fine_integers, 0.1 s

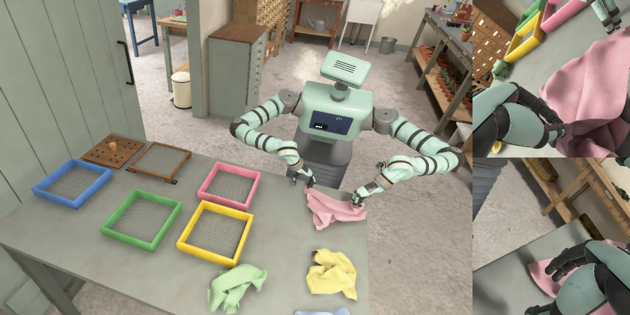R 500 -64 32, 1 -3 -100, -23 97 -3, 44, tips 13 11 105, 18 68 105, 4 68 105. L 576 153 74, 0 0 -100, -58 82 0, 0, tips 16 -40 104, 17 -48 105, 4 -33 101. Base. Camera 1404 -91 858, -74 -22 -63, -32 94 4
49953,-6417,3242,-3604,31095,-450,4418,1272,1094,10470,1792,6773,10529,366,6770,10505,57583,15323,7434,9482,-29943,-50,0,1564,-3957,10350,1733,-4799,10549,415,-3294,10128,0,0,0

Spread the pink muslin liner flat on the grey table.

49976,-6102,3602,-1430,31301,-470,4415,1285,1052,10464,1787,6739,10516,369,6778,10501,57518,15343,6961,9472,-29941,-47,0,1718,-6654,8739,1609,-2732,9542,410,-2986,9901,0,11,1
